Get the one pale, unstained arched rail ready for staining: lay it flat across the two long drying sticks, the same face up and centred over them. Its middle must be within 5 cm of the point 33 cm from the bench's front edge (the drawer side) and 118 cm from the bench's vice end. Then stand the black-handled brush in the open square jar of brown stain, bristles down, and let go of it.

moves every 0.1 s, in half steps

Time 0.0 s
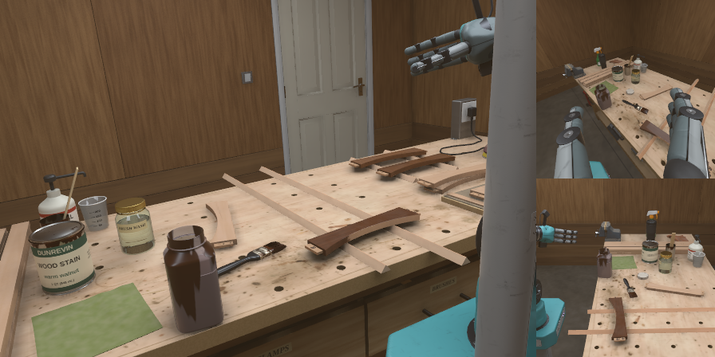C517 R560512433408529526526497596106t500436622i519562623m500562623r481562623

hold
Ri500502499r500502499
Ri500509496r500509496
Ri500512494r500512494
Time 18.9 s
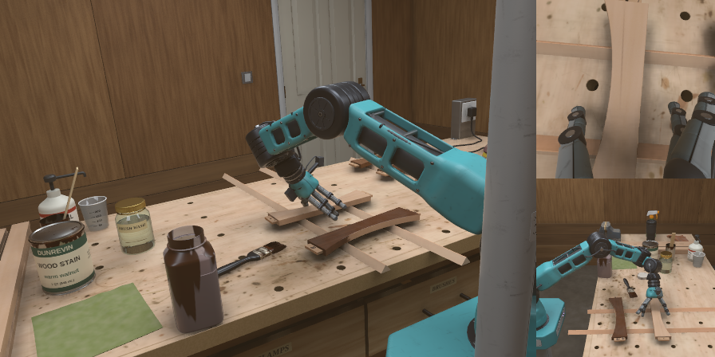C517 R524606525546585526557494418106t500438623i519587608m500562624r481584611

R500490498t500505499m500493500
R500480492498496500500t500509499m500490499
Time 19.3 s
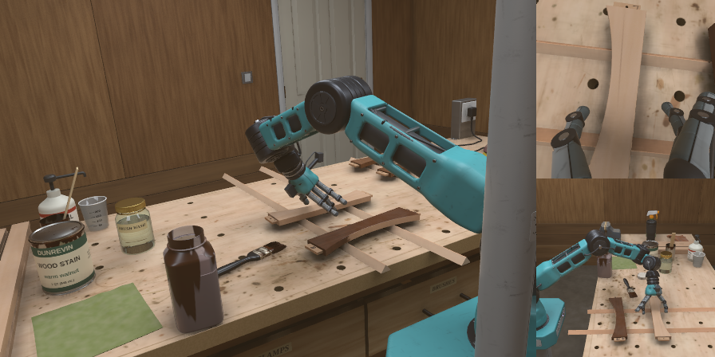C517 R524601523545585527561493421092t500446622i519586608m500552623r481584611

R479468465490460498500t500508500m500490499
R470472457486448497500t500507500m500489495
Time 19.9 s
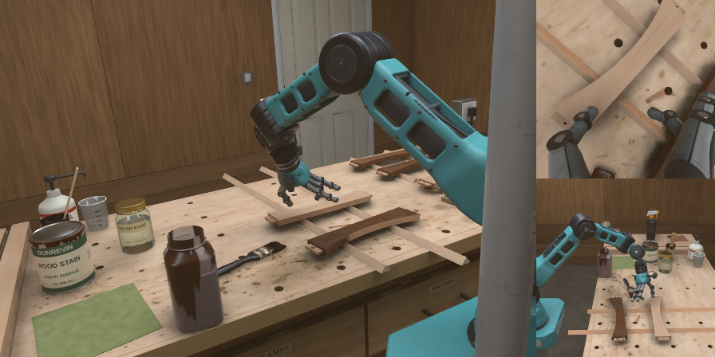C517 R514594509527589536595481474059t500457620i519586608m500531612r481584610

R462480451482434496500t500509490m500496498
R462480451480434498500t500510490m500497499
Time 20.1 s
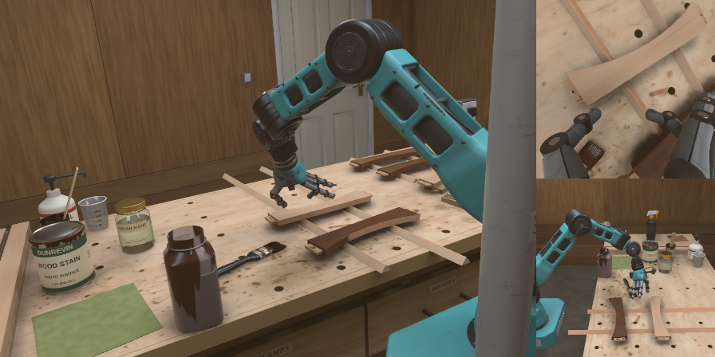C517 R509591504520591536598479500051t500463615i519586608m500529609r481584610

R463480453480434498500t500508495m500499499
R461484453484434499500t500503503i500499501m500491497r500501499
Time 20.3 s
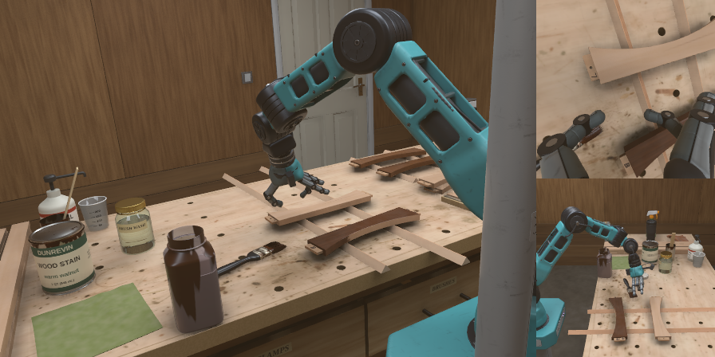C517 R505589498512594533594479527044t500469609i519586608m500528609r481584610

R461488453486434499500t500495504i500499500m500499500r500502498
R461494453487434501500t500498499
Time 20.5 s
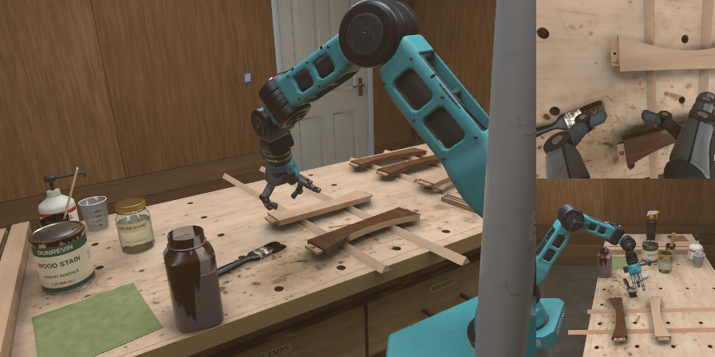C517 R501588493504595530584480550040t500469612i519586609m500524608r481584611

R459502454490434506500t500502496i500501499
R458508456494436509500t500504496i500502498
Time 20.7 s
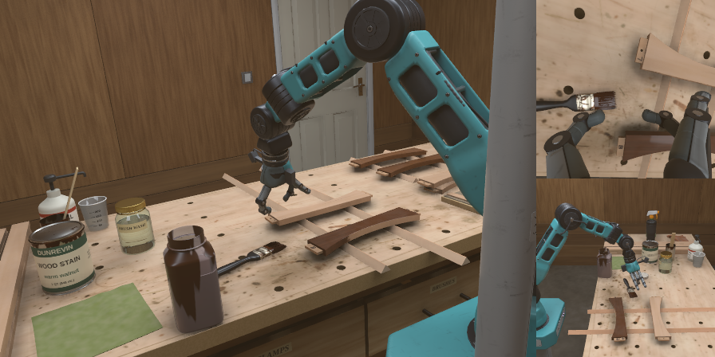C517 R496588488496596526569484571043t500468610i519583611m500526609r481584611

R458516456497436512500t500504498
R456520456497436514500t500504499i500502498m500492498r500501499
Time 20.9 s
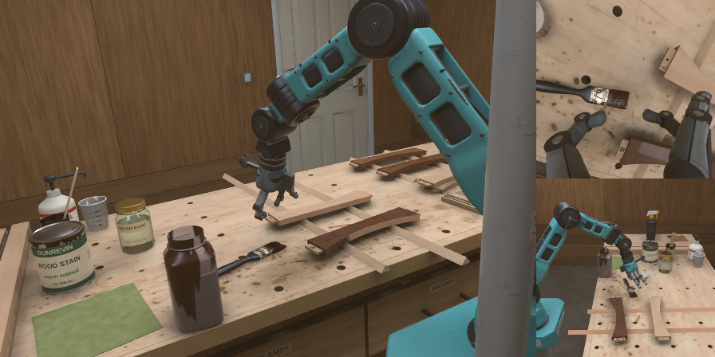C517 R491590483486596523550487586041t500470608i519584611m500526609r481584611

R456518456497436514500t500502500m500501500r500503497
R458518456499438514500
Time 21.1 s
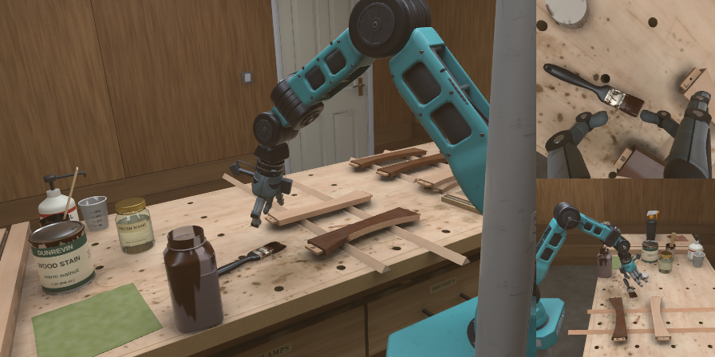C517 R486592478476596517528490595036t500472608i519583611m500523608r481583611

R458520458499438514500m500504501
R458520458497436514500i500502498r500502498
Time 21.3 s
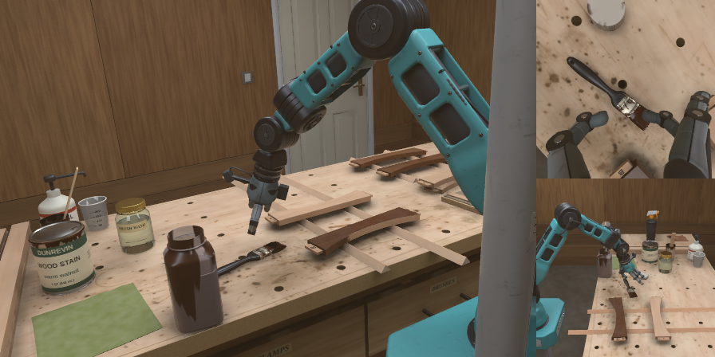C517 R482594473468594510505491599039t500472608i519583611m500526609r481584611

R458520458497436514500
R459518461499440514500
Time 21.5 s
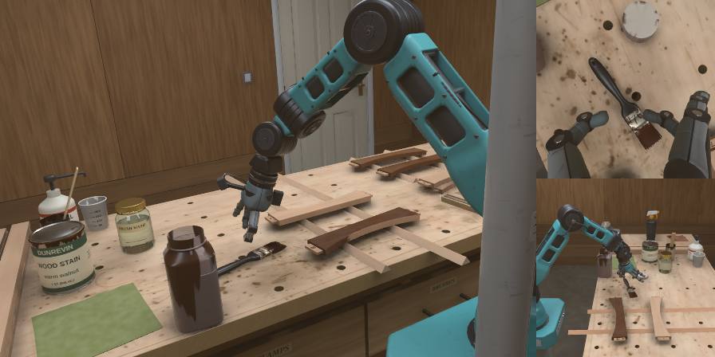C517 R477596468462593501481492598039t500472608i519582612m500527609r481583611

R464518466499448512500i500502498
R473514474498460510500r500502498
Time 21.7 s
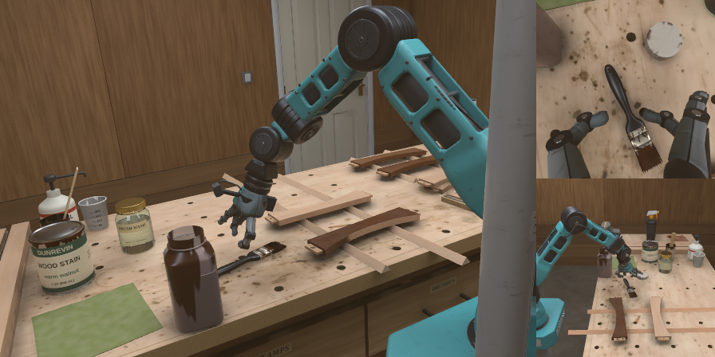C517 R473598464459591492462490592039t500472608i519582612m500527609r481583611

R483508482499472506500i500502498
R490504492499484504500i500502498
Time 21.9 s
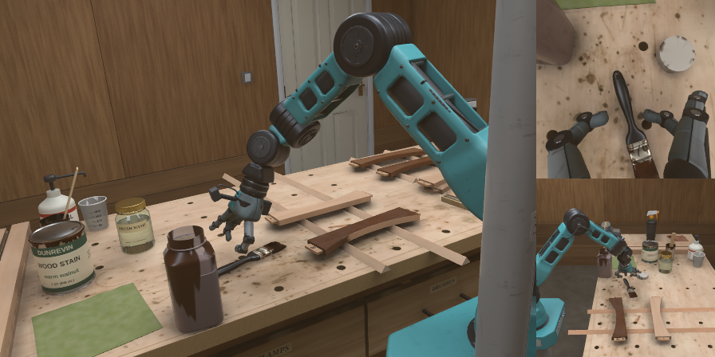C517 R471599462458590487452490587039t500472608i519581613m500527609r481582612

Rr500502498
hold
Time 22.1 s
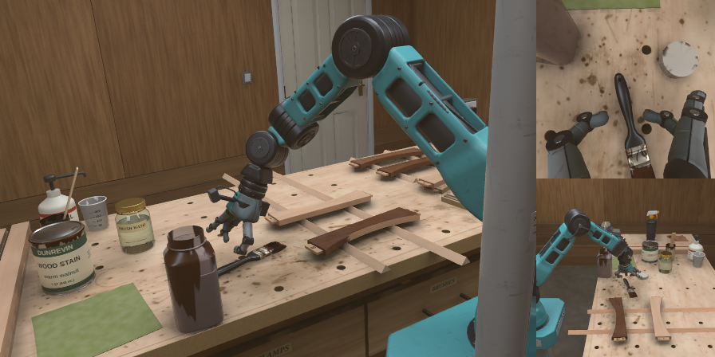C517 R470600461457589486450490586039t500472608i519580614m500527609r481582612

Rr500502498
Ri500504497r500502498
R498506500
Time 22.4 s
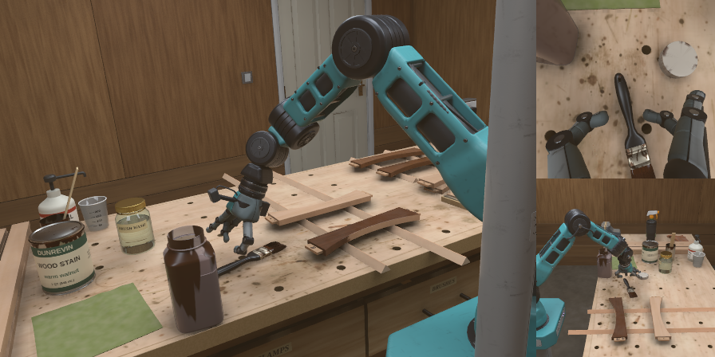C517 R470600462457589486450490586039t500472608i519580614m500527609r481580613

R494516499r500503497
R492530498i500503497
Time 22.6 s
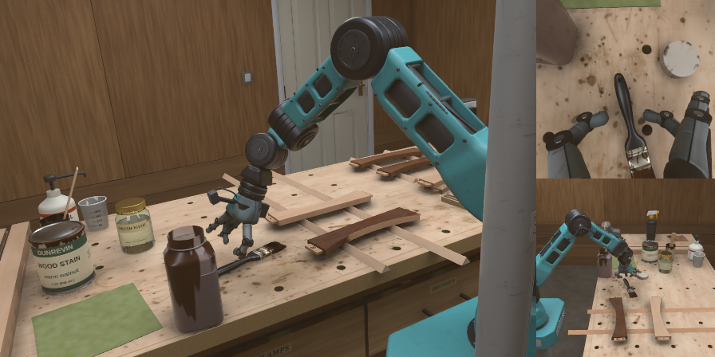C517 R469601461457589486450490586039t500472608i519583611m500527609r481580614

R487544501i500503497
R487546501i500503497
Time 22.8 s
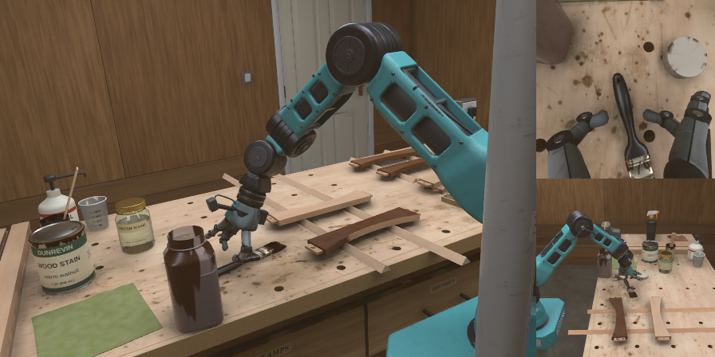C517 R468606461457589486450490586039t500472608i519583612m500527609r481580614

R491538502i500502498
R495526503
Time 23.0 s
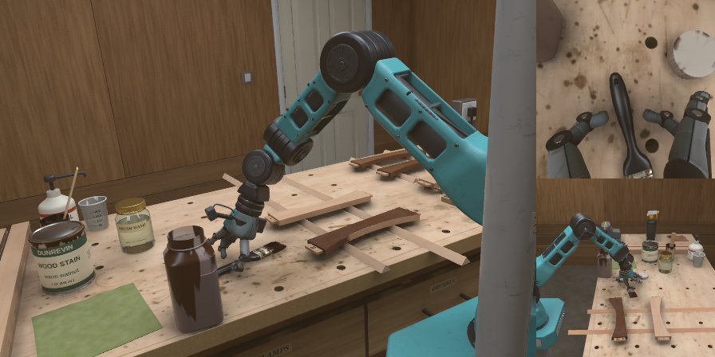C517 R467610462458589486450490586039t500472608i519583612m500527609r481580614

R498516502
Ri500502498
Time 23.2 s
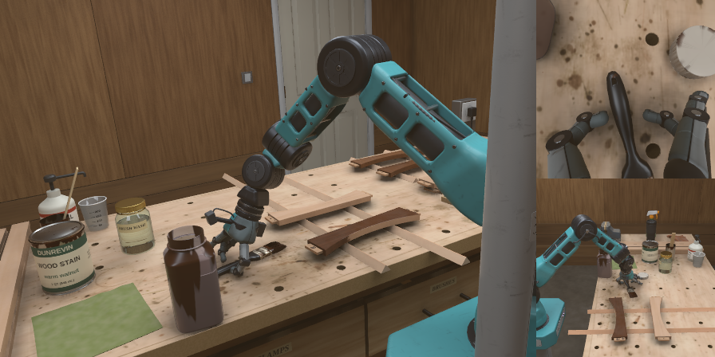C517 R467612462457589486450490586039t500472608i519582612m500527609r481580614

Ri500502498
Ri500502498r500505496
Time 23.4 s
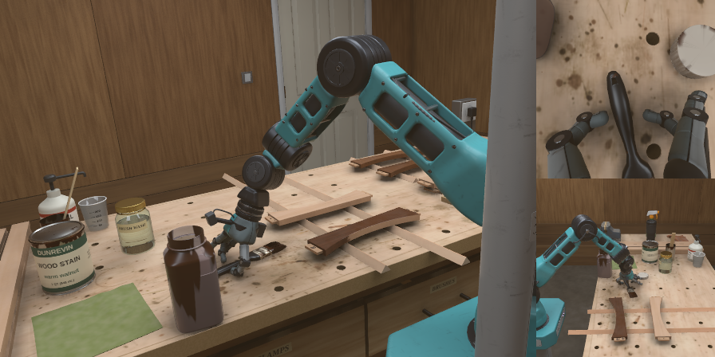C517 R467612462457589486450490586039t500472608i519581613m500527609r481580614

Rr500506495
Rr500504496
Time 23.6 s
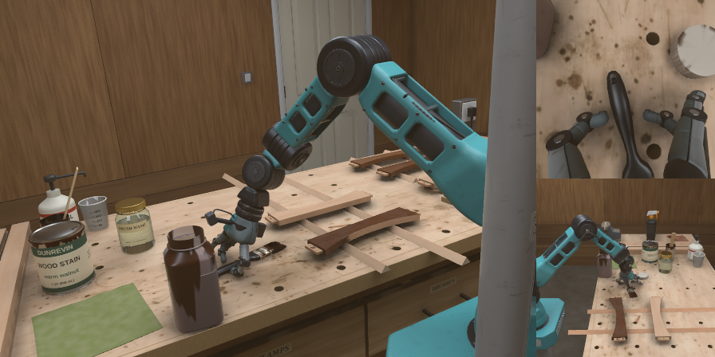C517 R467612462457589486450490586039t500472608i519580614m500527609r481584611

R500502500t500504500i500506495m500497500r500504496
R500504500t500505500m500495500r500502498
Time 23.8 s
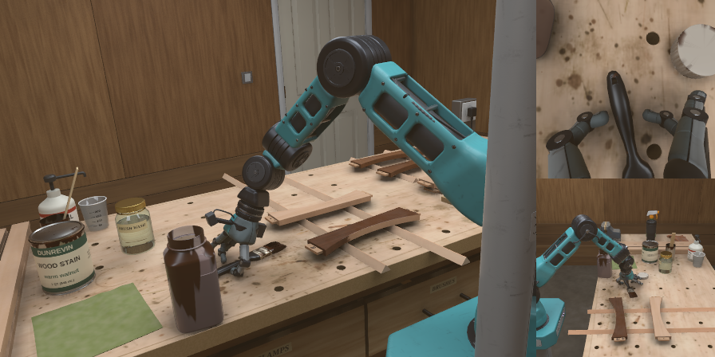C517 R467612462457589486450490586037t500473608i519582612m500525609r481583611

R500504500
Rm500495500
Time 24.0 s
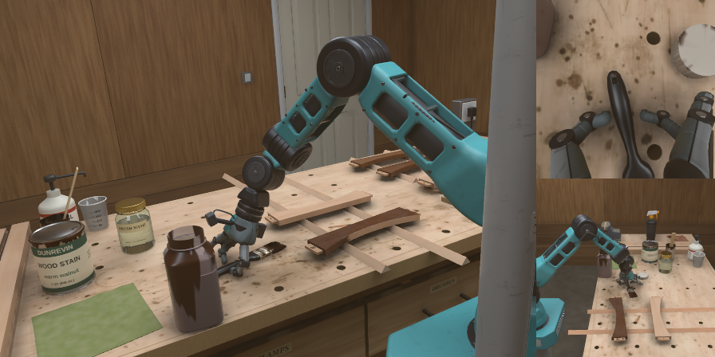C517 R467612462457589486450490586032t500476608i519585609m500522609r481583611

Rm500495500
Rt500502500m500495500
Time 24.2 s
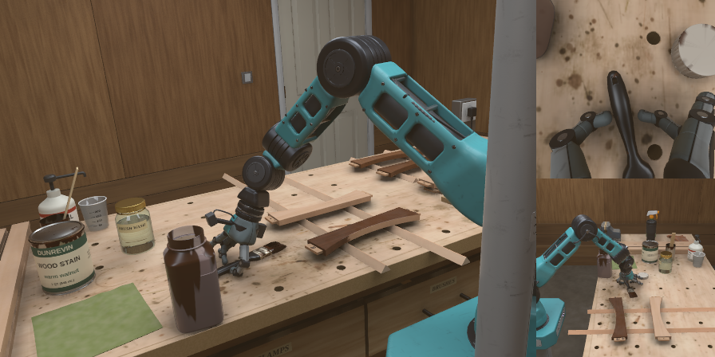C517 R467612462457589486450490586028t500477608i519586609m500520609r481583611

Rt500503500m500495500
Rt500503500m500495500
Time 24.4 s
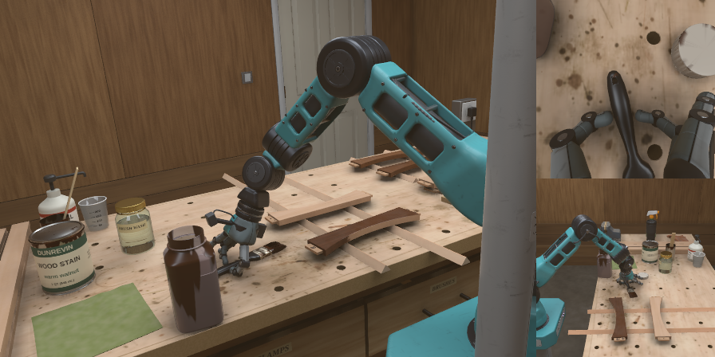C517 R467612462457589486450490586024t500478608i519586609m500517609r481583611

Rt500504500m500495500
Rt500504500m500495500
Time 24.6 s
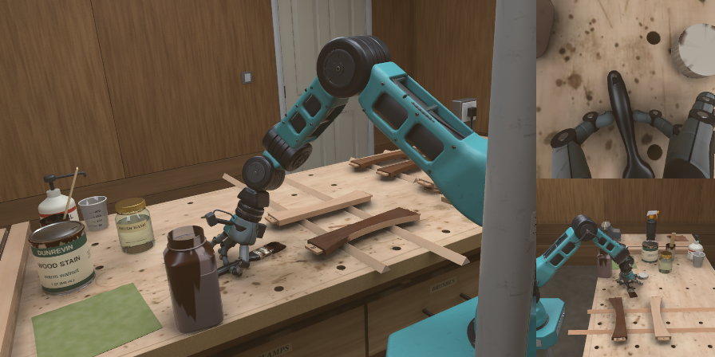C517 R467613462457589486450490586020t500479608i519586609m500514609r481583611

Rt500504500m500495500
Rt500502499m500496498
Rt500508496i500498502m500486491r500500499
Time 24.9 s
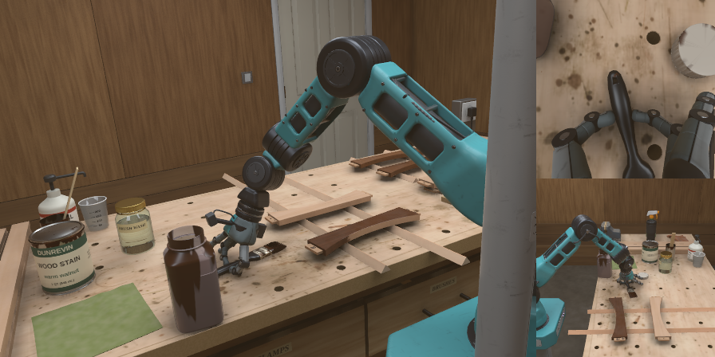C517 R467612462457589486450490586018t500481608i519586609m500513610r481584611

Rt500514492i500495504m500479484r500498502
Rt500514491i500493506m500479484r500495504
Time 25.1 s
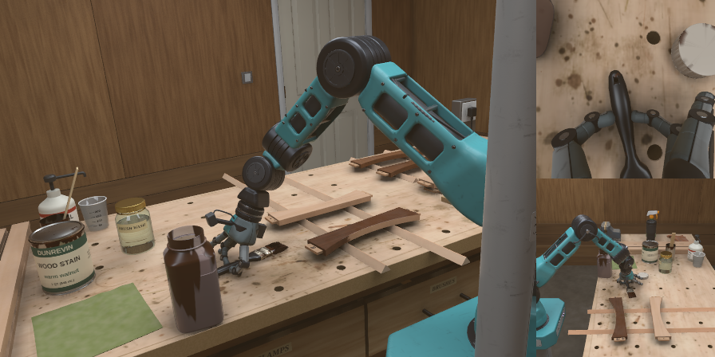C517 R467613462457589486450490586016t500481607i519584610m500512608r481582612

Rt500515491m500478484r500495504
Rt500515490i500495504m500477483r500494504
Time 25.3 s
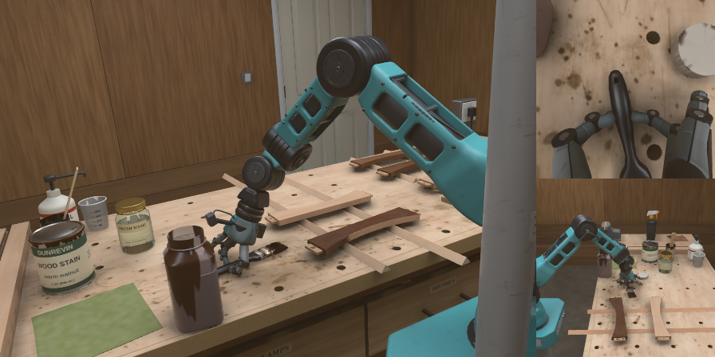C517 R467613462457589486450490586016t500481607i519581613m500512608r481581613

Ri500495504r500494504
Rr500494504
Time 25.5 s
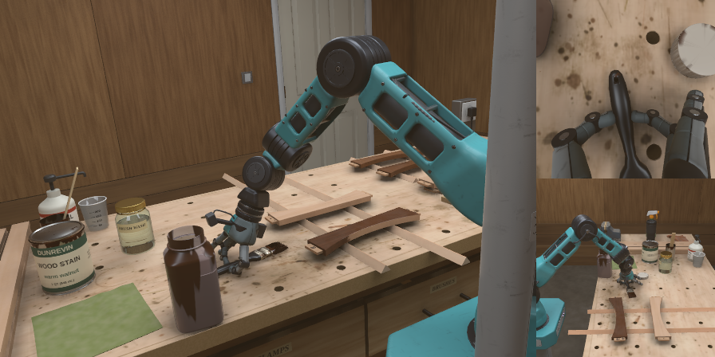C517 R467613462457589486450489586016t500481607i519578615m500512608r481580613

R500500500
R500496498
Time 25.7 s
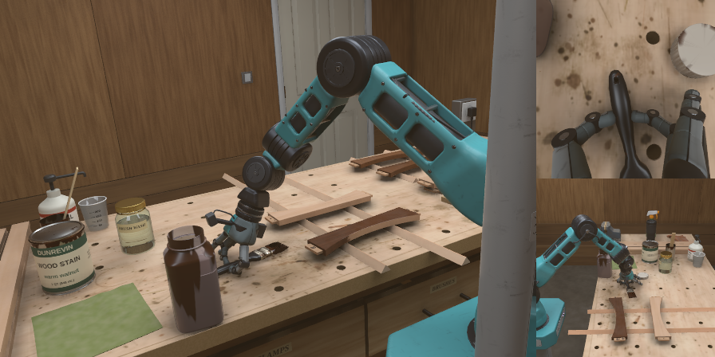C517 R467612462457589486450489586016t500482607i519576617m500512608r481580614

R502484498
R502468498i500499501r500494504
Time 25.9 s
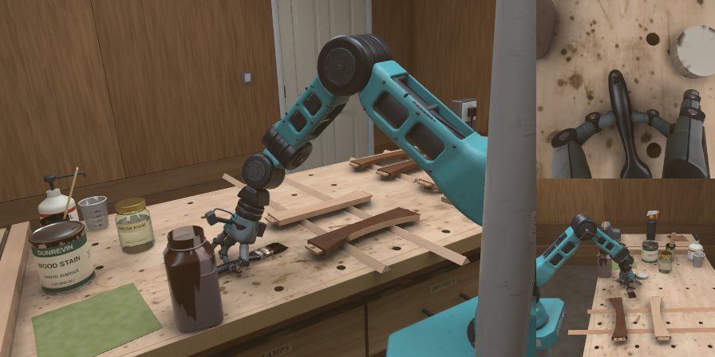C517 R467611462457589486450490586015t500482607i519576617m500512608r481577616

R502448498t500511493i500498501m500481487r500494503
R504432499t500507496i500497502m500486492r500494503
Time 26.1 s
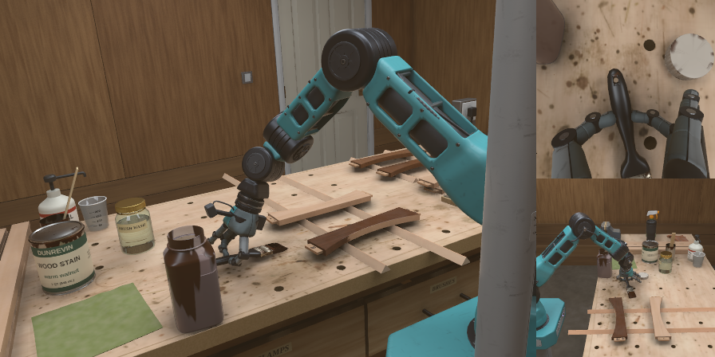C517 R467606461457589486450490586015t500482607i519575618m500512608r481574618

R505422495t500505497i500499501m500490494r500494503
R506414491500502502500r500494503
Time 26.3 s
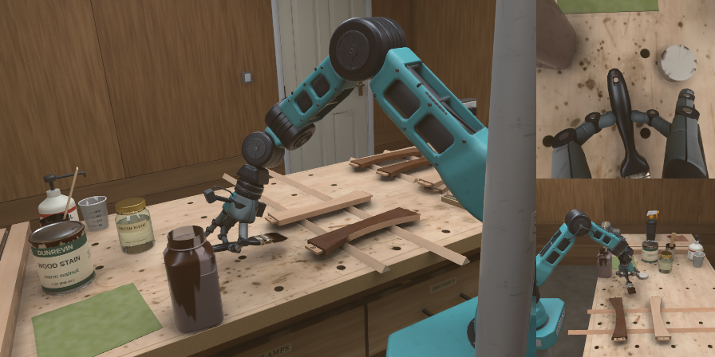C517 R468597461457589486450490586015t500482607i519572619m500512609r481570620

R507408485501506506500t500506497m500488493r500494503
R507406479500510510500t500508496i500502498m500486491r500496502
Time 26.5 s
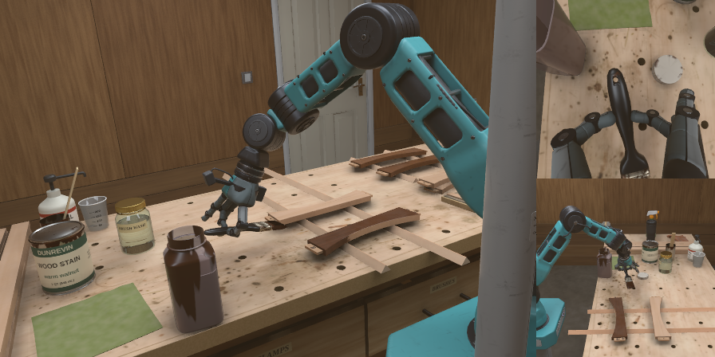C517 R469587460455588487452488587015t500481607i519572619m500512608r481567621

R506406471501514515500t500510494m500484489
R508404465501518516500t500512493m500482487
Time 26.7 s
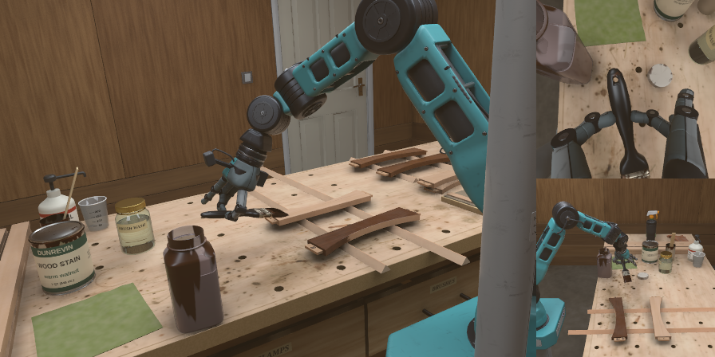C517 R469577457450586490458486589015t500481607i519571620m500511608r481565622

R507400460500520518500t500513492m500480485
R507400460500520520500t500515491m500478483
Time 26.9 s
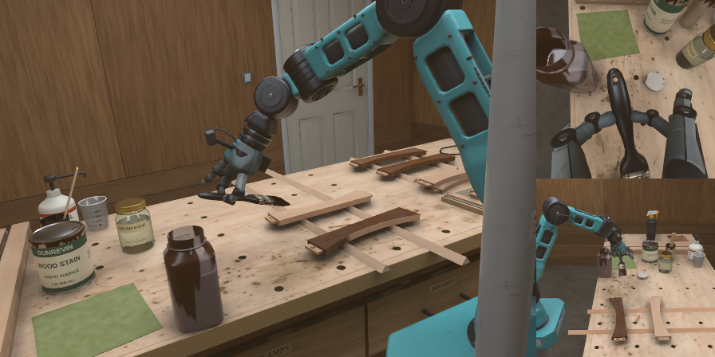C517 R470566452443582494466483592015t500482607i519570620m500511608r481565622

R507400460502520521500r500501500
R507402460502520519500t500517491m500475482
